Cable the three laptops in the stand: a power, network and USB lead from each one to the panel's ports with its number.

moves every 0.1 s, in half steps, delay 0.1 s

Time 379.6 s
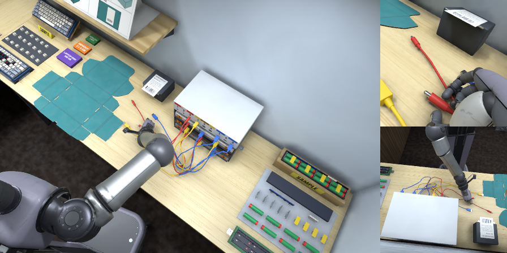C563 R457783389457588520542500591011t514522590i515556591m506536562r492534555e487685320

hold
R496502498500500500500i501495500
hold
Rt500498500i501495500
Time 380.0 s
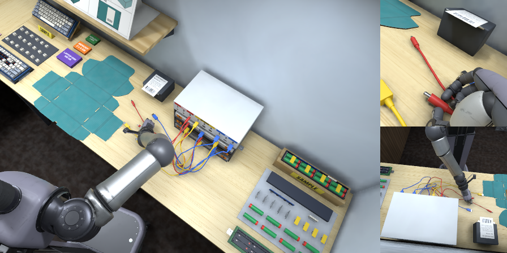C563 R456783389457588520542500591005t515527590i515553592m506536562r492534555e487686320

Rt499496500i500495500
Ri500495500
Rt500497501i500495500
Ri500495500
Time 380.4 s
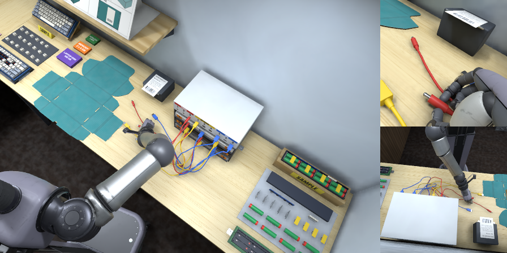C563 R456783389457588520542500591005t514524590i515549592m506536562r491534555e487686320

Ri501495499
Ri501495499
Rt500502500i501498499
Rt500507497i501494496m500500498r500500498
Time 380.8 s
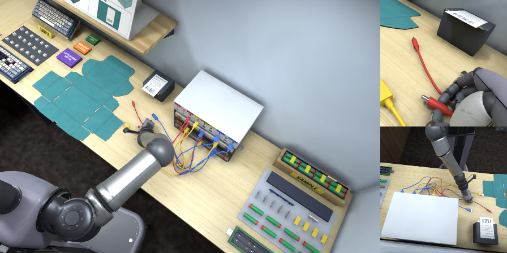C563 R456783389457588520542500591004t515523590i516545592m506536562r491534555e487686320

Rt501512495i502490493m500500497
Rt501513494i502488492r500500497
Rt501513494i503487492m500500497
Rm500500497r500500498
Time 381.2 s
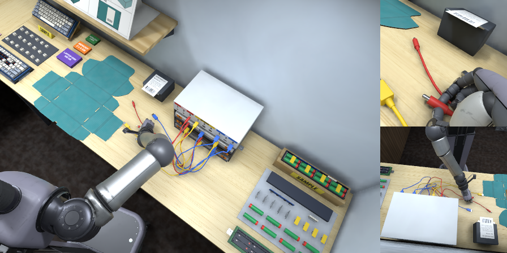C563 R456783389457588520542500591001t515526590i516544591m506536560r492534553e487686320

R496498498r500500498
R497490496m500500497r500500498
R492484489
R484480475500502500500t501511496i502488493m500500497r500500498
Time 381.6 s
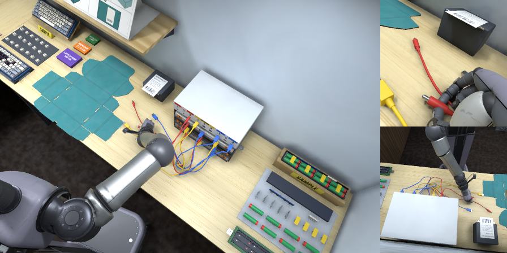C563 R456783389457588520542500591001t515527590i516544592m506536557r492534551e487685320

R474480460500506500500t501507497i502492495r500501498
R467478448500506500500t501506498i502493496e512476491
R467478440500510500500m500501499r500501498
R472476439500518500500i501492496
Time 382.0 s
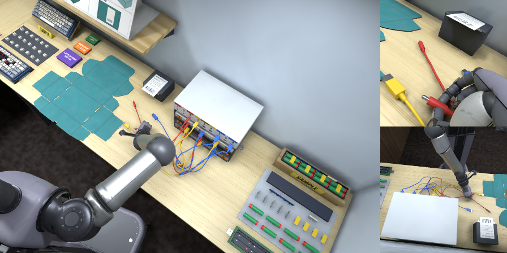C563 R454780384457588521544500590001t514526590i516544592m506536554r491534549e488681319

R480476437500526500500r500501499
R488472431498536499500
R494468428498542499500
R503464429500546500500
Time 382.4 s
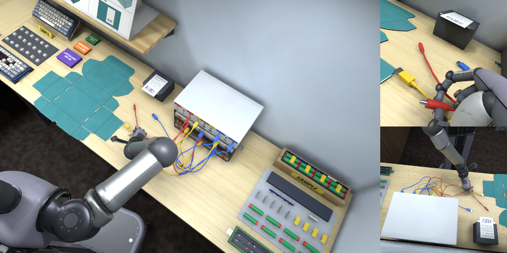C563 R450776373461588526556500583001t514527590i521543593m506537553r491535547e490678317

R511460435500548500500t502508497i496492495
R516458447500548500500t502510496i496491494
R523454458500548500500t502511495i497490492r500501499
R528452465498548499500t503513494i501487490
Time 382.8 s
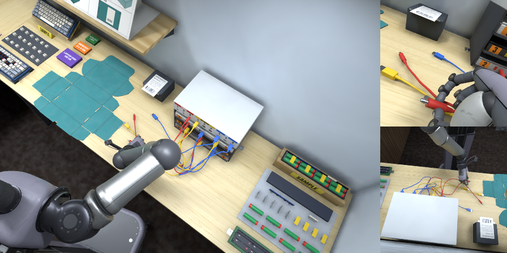C563 R451770362469588536576500565001t513527590i518544593m506537553r491536547e492675314

R534450468498548499500t502511495i501488491m500501499
R537448470500548500500t503512494i502487491
R540450474500548500500t502511495i502488492
R541450479501548498500t502507497i501492495e514484474
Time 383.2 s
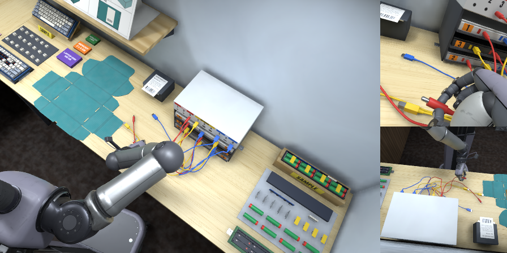C563 R456763358478588542589501545002t513527590i516544592m506538553r491537546e494671311

R542450486499550497500
R542452491498550499500
R544454499500548500500
R545456506500548500500
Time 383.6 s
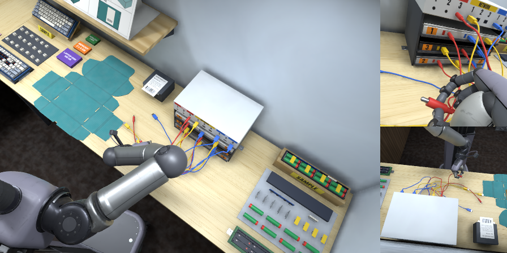C563 R464754354492588546598500518002t514527590i518544593m506538552r491537546e496668307

R547458514500548500500
R548460520500548500500
R549460523500548500500
R548462524499548497500
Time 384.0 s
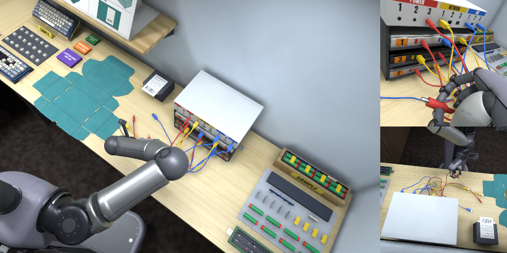C563 R474746356506588547599501486002t514527590i518544593m506538552r491537546e497666305

R548464524499548497500
R546468528501546498500
R544472531499540497500
R545476534495532493500
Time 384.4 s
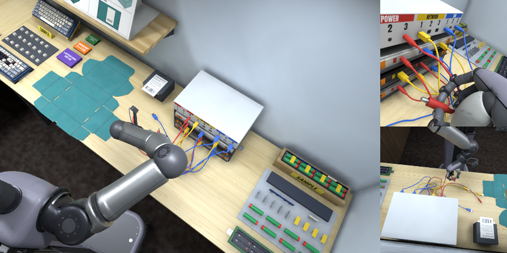C563 R482741359518588543593500463002t514527590i518544593m506538552r491537546e496664306

R548480542492522486500
R548486549489514483500e474508538
R549492552488510480500e472514542
R546494553488508480500
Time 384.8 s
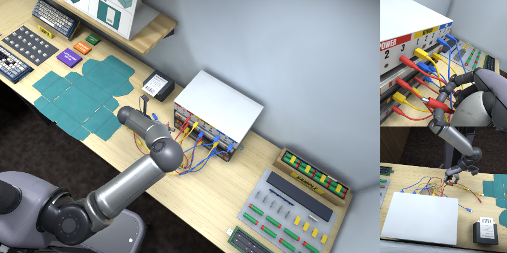C563 R491737367530588536584493446002t514527590i518544593m506538552r491537546e493664310

R537496541491508484500
R520496525
R506496510498502495500
hold
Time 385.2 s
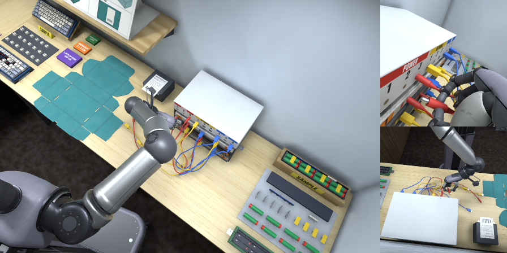C563 R498737373540587529580482443002t514527590i518544593m506538552r491537546e488666316

hold
Rt503507498
R498500499
R500502500500508500500
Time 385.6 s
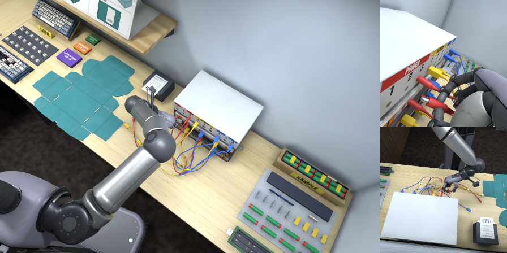C563 R499737374541587529580481443002t514526591i518544593m506538552r491537546e488666317

R503504504500516500500
R503506506500524500500
R503506506501528498500
R503506506501526498500
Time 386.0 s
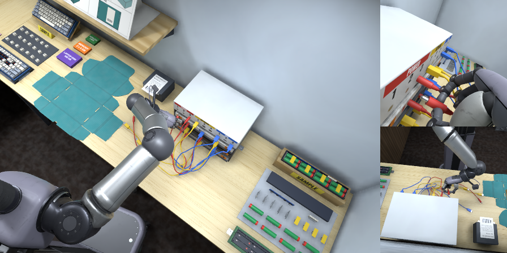C563 R500738375543587525574481436002t515526591i518544593m506538552r491537546e487668319

R503504506501524498500
R503502506500516500500
R505502507500510500500
R505500507
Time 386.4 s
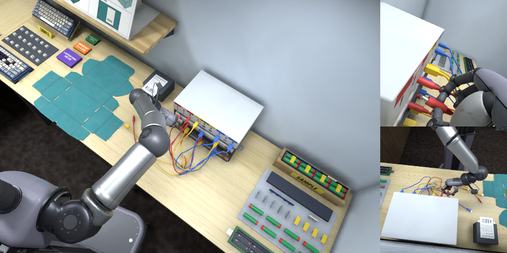C563 R501739376547586519566481427003t515526591i518544593m506538552r491537546e484671322

R507500508
R503498506
hold
hold
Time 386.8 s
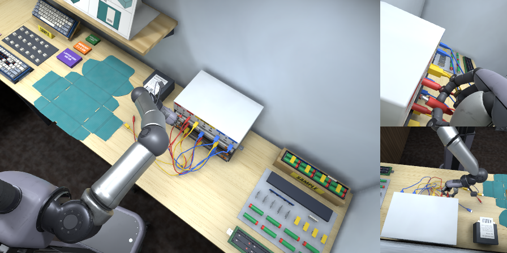C563 R502739377547586519565481426003t515526591i518544593m506538552r491537546e483672323

hold
R498498499496502503500t502509496i500490494
R499498502493502505500t502511495i500489492
R501498503489502508500
R501498503488502509500i502490493
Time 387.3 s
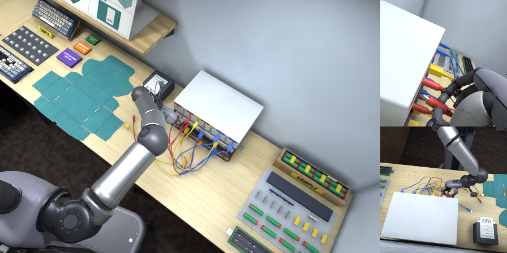C563 R502739377546587518565481426003t515526591i517544593m506538552r491537546e482672323

R501498503
R503498504
hold
R501498503
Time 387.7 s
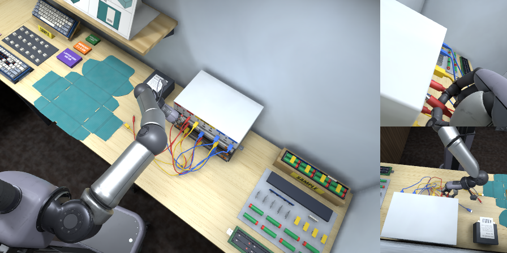C563 R503739378542590512565479427002t516526591i516544592m506538552r491537546e481673324

R501496503
R500496504
hold
Rt501513494i502488492
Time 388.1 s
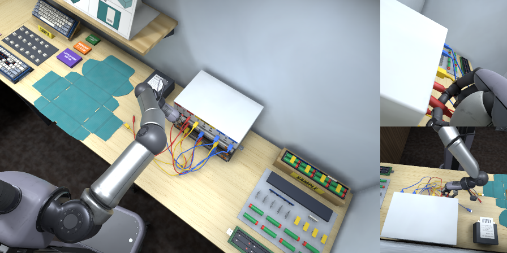C563 R503739378542590512565479427002t515526591i516544592m506538552r491537546e481673325

Rt502515493i503486490
Rt502517492i503485489
Rt503516493
Rt503516492
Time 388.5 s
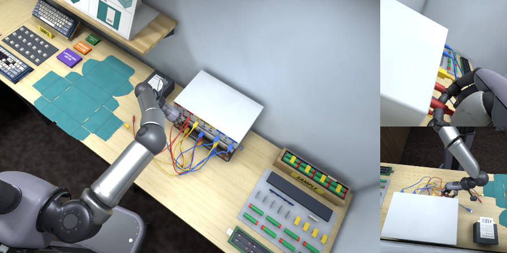C563 R503739379542590512565479427002t514527590i516544592m506538552r491537546e481673325

Rt504518491i504483487
Rt504520489i505481485
R500496500
hold
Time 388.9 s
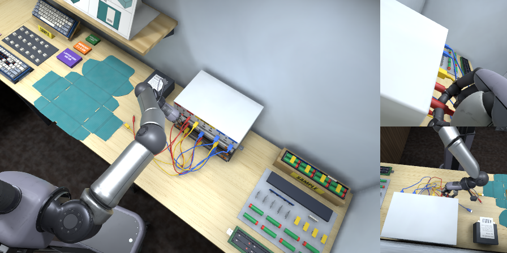C563 R503739379542590512565479427001t514527590i516543592m506538552r491537546e481673325

R501496503
hold
hold
hold
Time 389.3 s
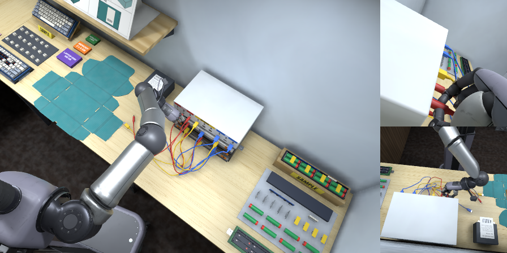C563 R503739379542590512565479427001t513527590i516543592m506538552r491537546e481673325

R501498503508500493500t505523486i505479482
R501498503517500486500t506526482i507477477
R501498503523500483500t506527481i507476476
R501498503526500482500
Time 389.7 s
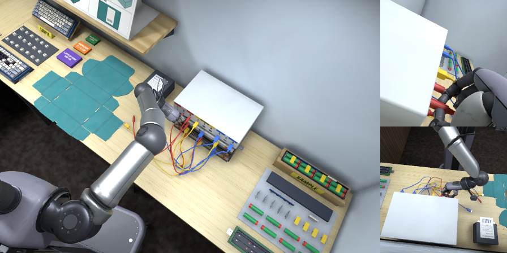C563 R504739379545588515564480426001t512527590i516543592m506538552r491537546e481673325

R500498504518500487500
R500496504511500492500
hold
R498496504
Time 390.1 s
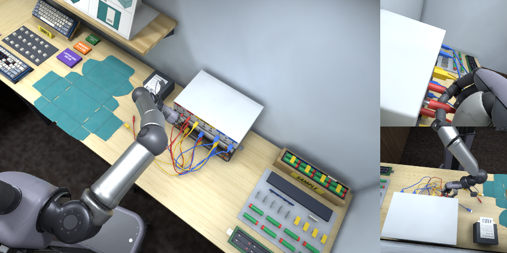C563 R504739379551582524563483424000t511528590i516544592m506538552r491537546e482672324

Rt508527480i507475475
hold
hold
R499498506500502500500
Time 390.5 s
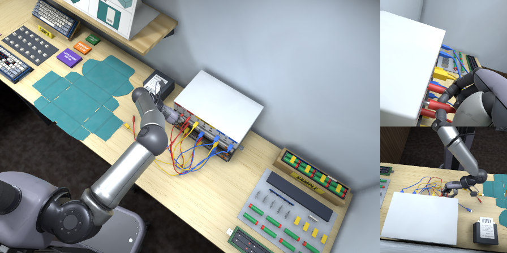C563 R504738379552582525563484424000t510528590i516544592m506538552r491537546e482672324

R499498506500504500500
R501498507500504500500
R501498510500506500500
R501498510501506498500
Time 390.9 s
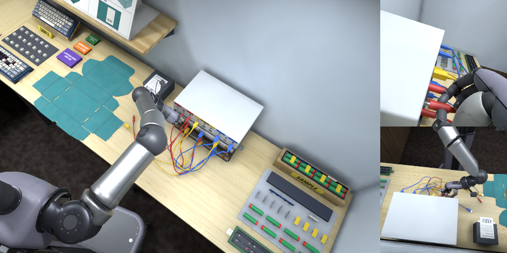C563 R504738380552582524561484423000t509529590i516544592m506538552r491537546e481673324

R502500513501506498500
R503500515500506500500
R502500517500508500500
R502500517500508500500
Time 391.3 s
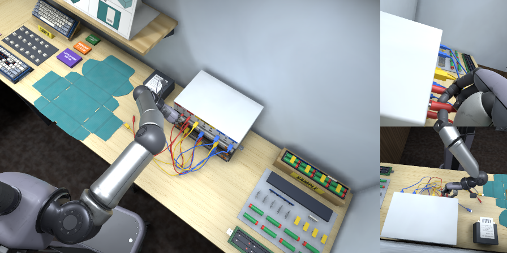C563 R505738380553582522558483420000t508530589i516544592m506538552r491537547e480674325

R502500517
R503500515500504500500
hold
hold
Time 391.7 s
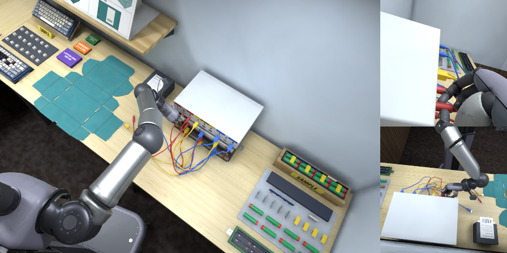C563 R505738381554582520555483418000t507531589i516544592m506538552r491537547e479675327

hold
R501500514503502499500
R503500515504504497500
R505500516505506496500
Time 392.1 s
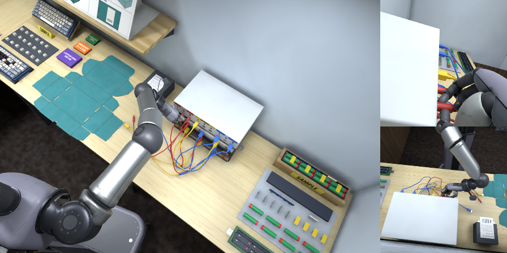C563 R505738381554582519554484417000t506531589i516544592m506538552r491537547e478675327

R506500519505508496500
hold
Rt513524483
hold
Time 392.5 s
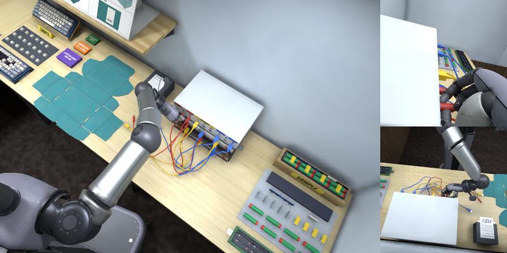C563 R506738381557580519550485415000t505532588i516544592m506538552r491537547e477676328

hold
R503502515504504497500t513525482i507474473
R502504517507508495500t514526481i508473471
R504504518508510493500t514526480i508473470
R504504518508508493500
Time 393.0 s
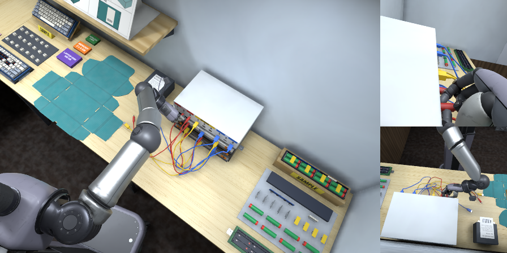C563 R506738381558579519548486413000t504533588i516544592m506538552r491537547e477677328

R504504518507508495500
R506502519506506494500
hold
hold
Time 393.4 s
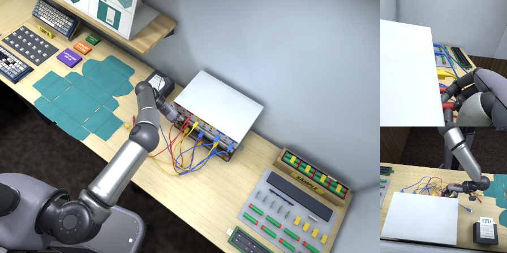C563 R506738382562576520543488411000t503534587i516544592m506538552r491537548e476678329

hold
hold
hold
hold
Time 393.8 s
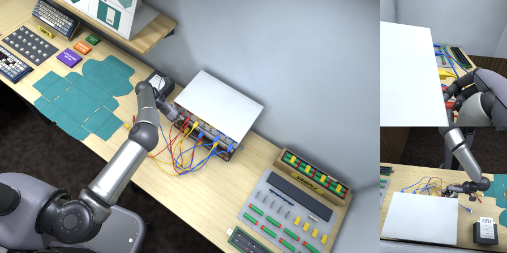C563 R506738382563575520542488410000t503534587i516544592m506538552r491537548e475679329

R501502507
R499500502t516523483i508473471r500499499
R498500499t513517490i505479481m500499503r500498501
R498500499t511504499i501495494m499498506r500498503
R496498498t508493503i499509500m499498509r500497506
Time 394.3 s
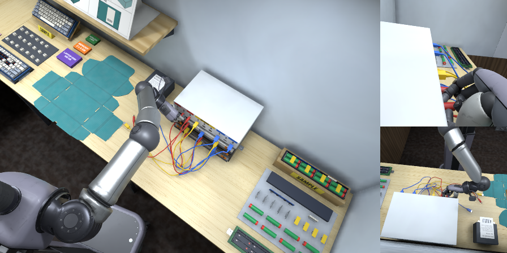C563 R506738382563575520542488410000t504534587i516544592m506538553r491537548e476678329

R497500496t508491503i498512500r500498506
Rt509492503i498512500m500500505r500499506
R500500496t510493501i499507500r500500505
Rt511494501i500502500m500501502
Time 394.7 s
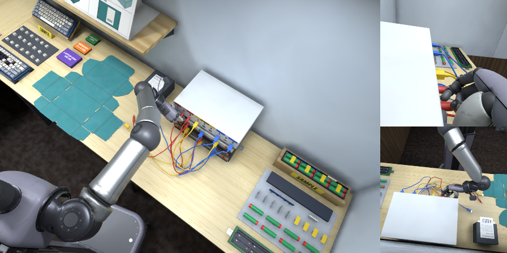C563 R505738382563575520543488410006t509527590i515554591m505536561r491534554e477677328

Ri500499500m500501502r501500502
Rt510496500i500498500
hold
R507500504502502501500
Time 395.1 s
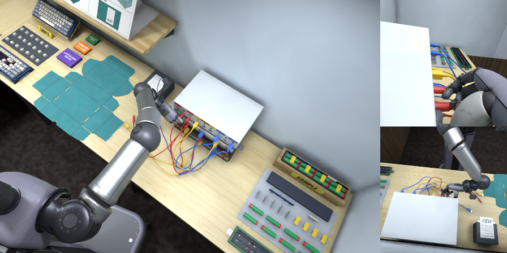C563 R505738381562575520543488411010t514523590i514556591m505537563r492534558e477677328

R504500502502500501500t508498501r500500499
R497498501499494502500
R493498496494484503500r499500498
R491498495490474506500
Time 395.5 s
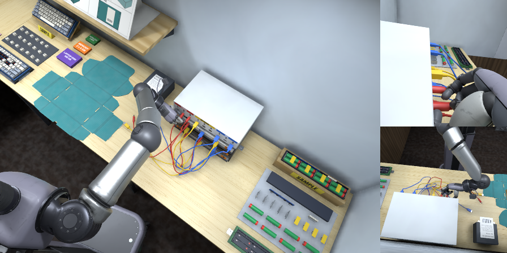C563 R505738381562576521545488412010t515523590i514555591m505537563r492534557e477676328

R491498495487466507500
R491496495484460507500t502500500
R494496494484456509500t498501500m500500499
R496498495484454509500t494502500
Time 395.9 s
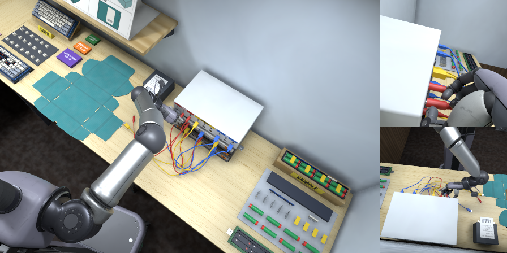C563 R504738380555579526560484422012t521522591i514555591m505537563r491534556e481672325

R499498497487462507500t494502500
R498498499491476504500
Rt498501500
hold
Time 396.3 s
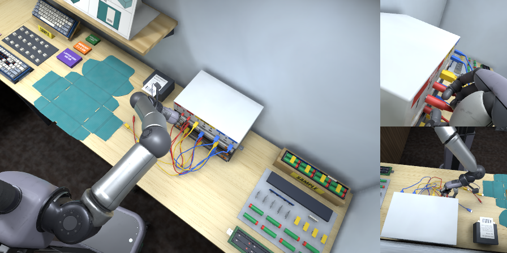C563 R503738380546584531576482438010t516523591i515555591m505537562r491534556e485669321

hold
hold
Rt500504500i501495500
hold
hold
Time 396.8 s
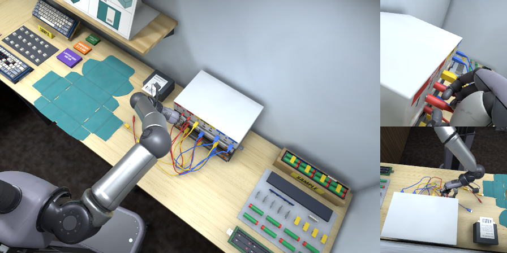C563 R503738380544584531578481440009t515524591i515555591m505537562r491534556e485668321

Ri500495500
Rt500502500i499500500
Rt500498500i499500500
Rt500505496i501493496m500500499r500500499
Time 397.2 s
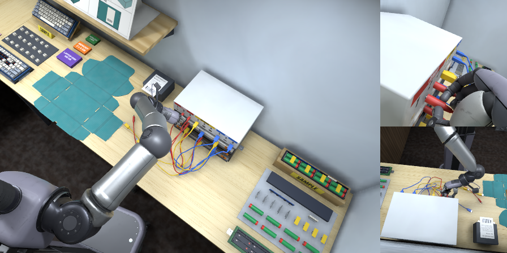C563 R503738380544584531578481440003t515528591i515550592m505537562r491534556e485668321

Rt502515491i504483490m500500497r500500497
Rt503522485i505478484
Rt502518489i504482487m500500497
Rt502519488i504481486m500500497r500500498
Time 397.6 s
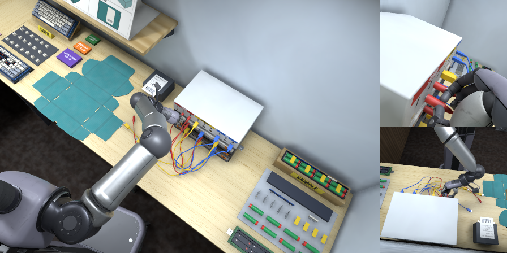C563 R503738380544584531578481440000t515529590i515548591m505537560r491534553e485668321

Rr500500498
R499498502m500500497r500500498
R499498502500502500500t502520487i504480485r500500498
R500500504500504500500
Rt503522484i505478482m500500498r500501498
R501500507500506500500t504524482i506476479m500500498r500501498
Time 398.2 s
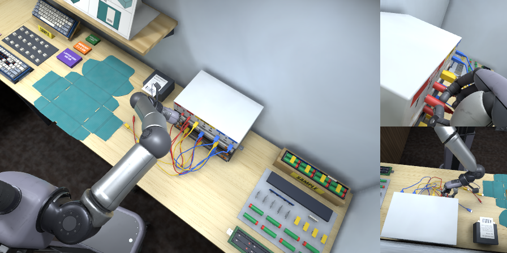C563 R503738380544584530577481439000t515530590i516548592m505537556r491534550e485668321

R502500508500508500500
R503500511500510500500m500501498r500501498
R504500514501510498500
R506500515501510498500
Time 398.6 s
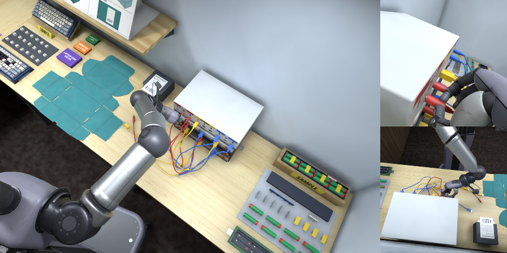C563 R503738380545584528575481436000t514530590i515548592m505537553r491535548e484669322

R507500516501510498500
R507500516500508500500
hold
hold
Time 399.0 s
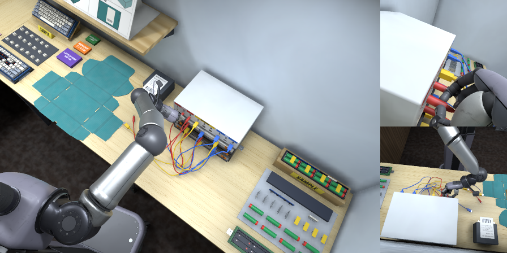C563 R503738381547584526571481432000t513531589i515548592m505538552r491535547e482671324

hold
hold
R509500512500502500500t507525481i508474474r500501500
Rt507525480i508473473
R512498516501504498500
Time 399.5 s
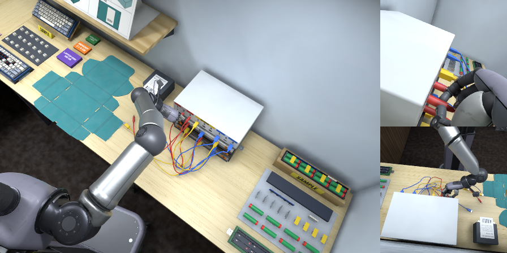C563 R503738381547584525570481431000t513531589i515549592m505538552r491536547e481671324

R512498516501506498500t507525479i508473474
R512500516
hold
hold
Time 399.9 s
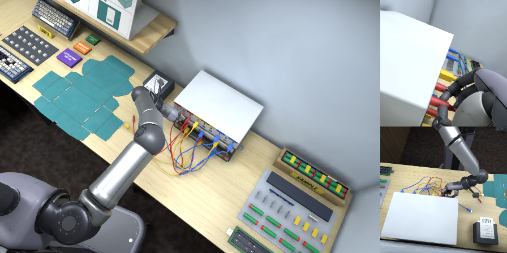C563 R504738382548584524568481430000t511532588i515549592m505538552r491536547e481672325

hold
R507500508503496499500t508523481i507473475
R504500505504492497500t508522483i507474477
R501500498504488497500t507521485i506475479
R498500495504488497500t507520485
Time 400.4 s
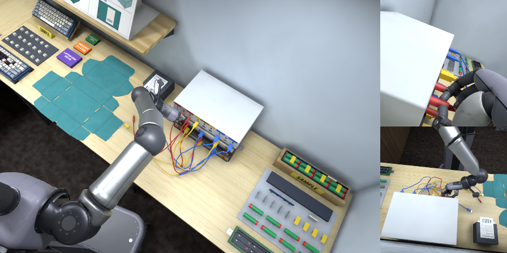C563 R504738382548584525569481430000t511532589i515549593m505538552r491536547e481671324

R497500494504488497500t507520486i506477481
R495500493t506520486
Ri505478482
R496500495500498500500t505520485
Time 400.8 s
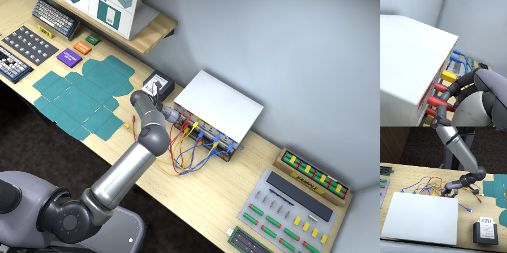C563 R504738381548582530574481435000t512531589i515548592m505538552r491536547e484669322

hold
Ri505479483
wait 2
R494498494
R495498493500498500500
